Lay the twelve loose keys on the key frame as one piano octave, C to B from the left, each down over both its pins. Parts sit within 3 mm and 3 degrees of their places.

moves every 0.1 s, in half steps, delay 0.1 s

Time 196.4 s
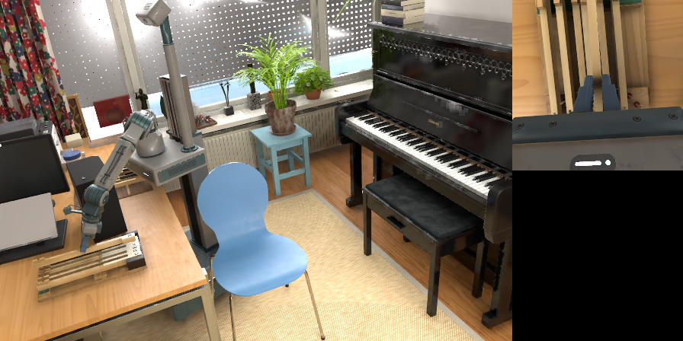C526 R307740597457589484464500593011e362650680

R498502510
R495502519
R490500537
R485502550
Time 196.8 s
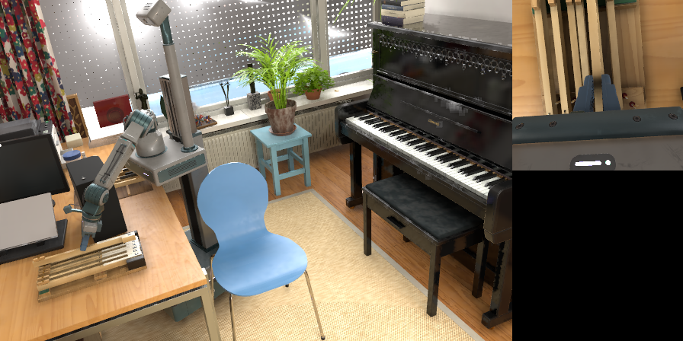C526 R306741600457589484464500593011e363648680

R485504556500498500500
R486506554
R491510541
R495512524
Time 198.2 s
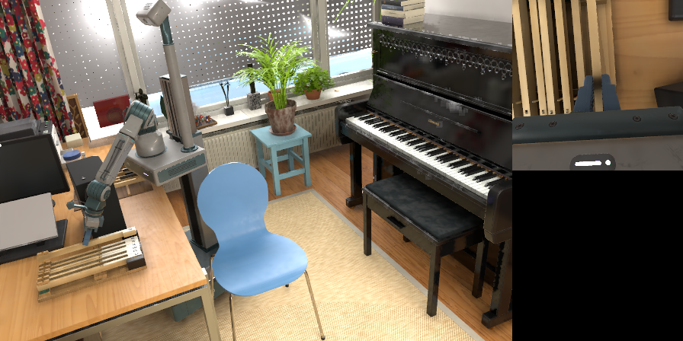C526 R302744613457589483463500593011e364640684

R499514502
R499514502
R500514500
R500514500
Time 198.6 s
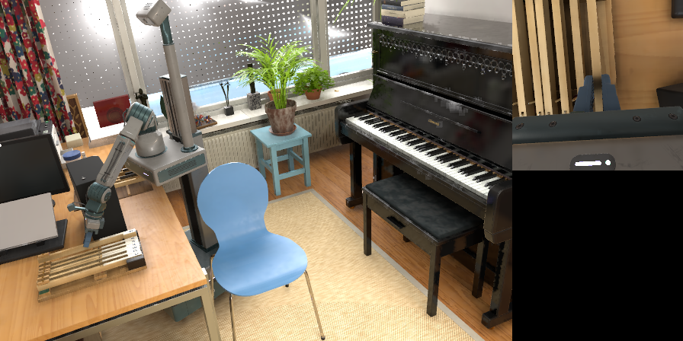C526 R302746613457589483463500593011e364641683

R500512500
R499512502
R499512502500502500500
R500514500
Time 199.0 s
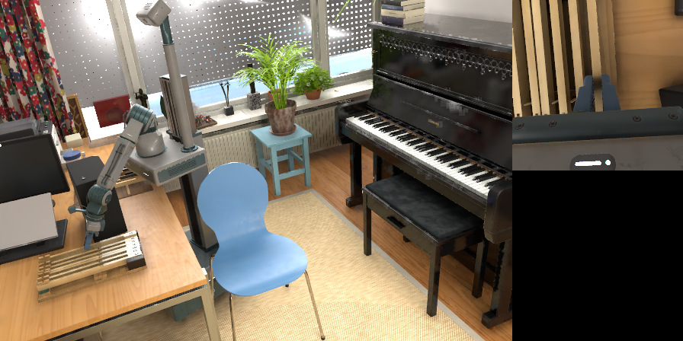C526 R302749613457589483463500593011e364643682

R500512500
R500508500
R500504500
hold
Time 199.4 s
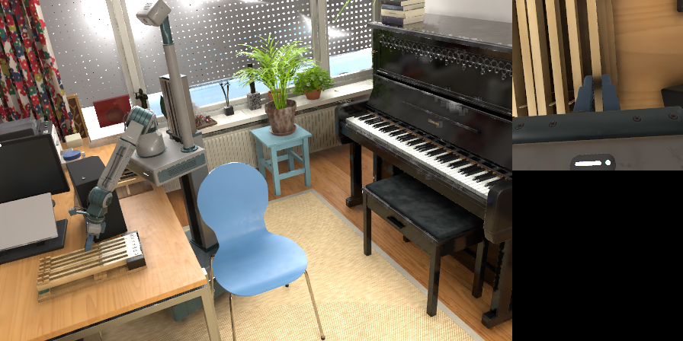C526 R302751613457589483464500593011e364645682

hold
R500502500500500500510
R500502500500500500505
hold
hold
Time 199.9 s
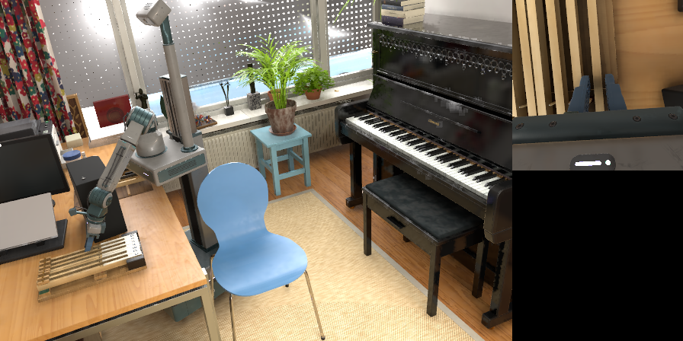C526 R302751613457589483464500593015e364645682

R500500500
R500492500
R502478501
R505458498
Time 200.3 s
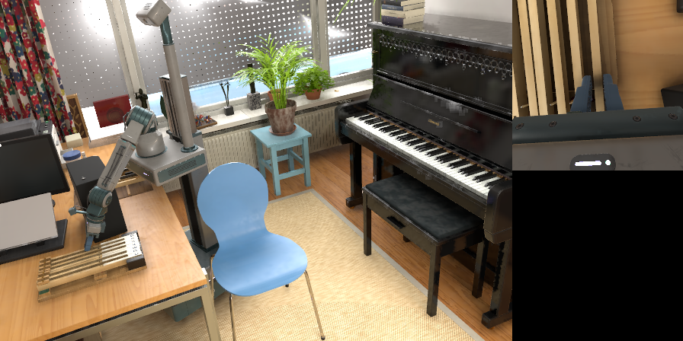C526 R302750613457589483464500593016e364644682

R510442495
R521438489
R531444486
R527460485
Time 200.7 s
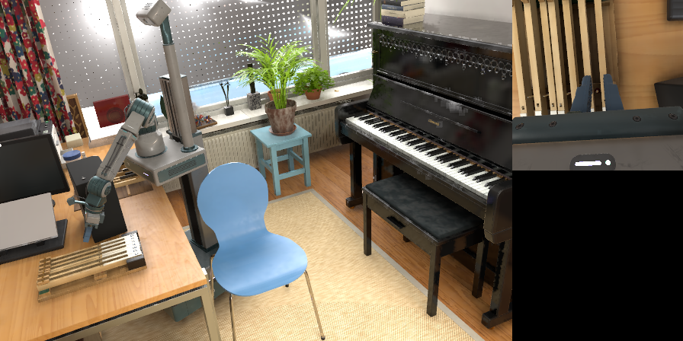C526 R306737611457589483464500593016e366638685

R517476489
R506490496
hold
hold
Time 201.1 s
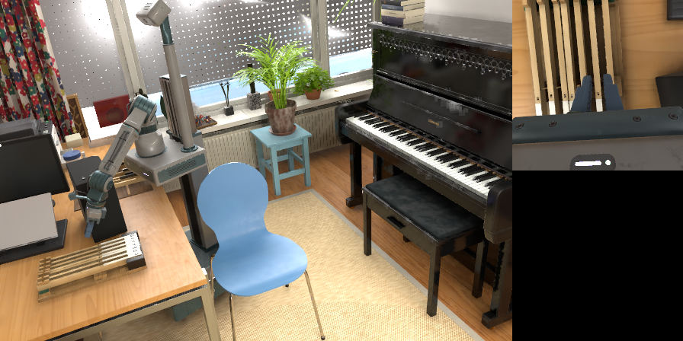C526 R309732610457589483464500593016e368635687

hold
hold
hold
R502504501
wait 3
B498500501
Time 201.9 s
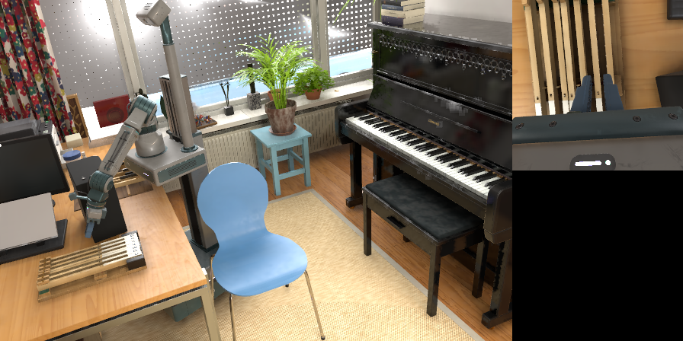C526 R309733610457589483464500593016e368636687

B493500500
B484500499
B475500498
B467500498
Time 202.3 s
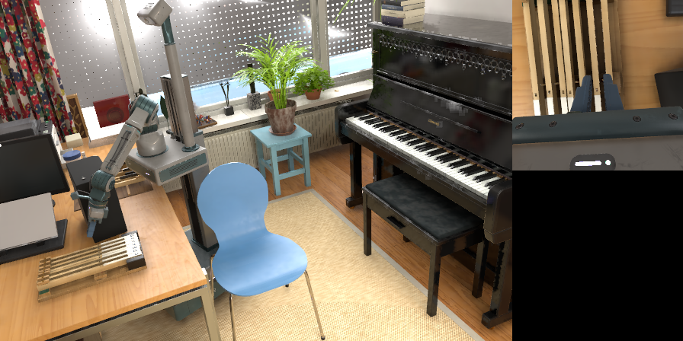C526 R311733612457589484464500593016e371636689

B460500498
B454500497
R499500502 B448500496
B442500495
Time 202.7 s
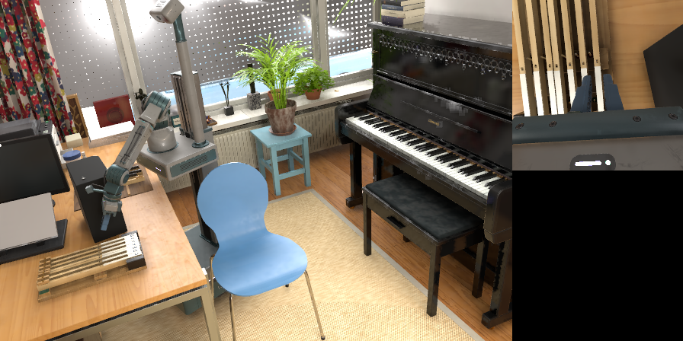C526 R323733623457589484464500593016e383636700

B437500495
B434500496
B431500496
B430501495
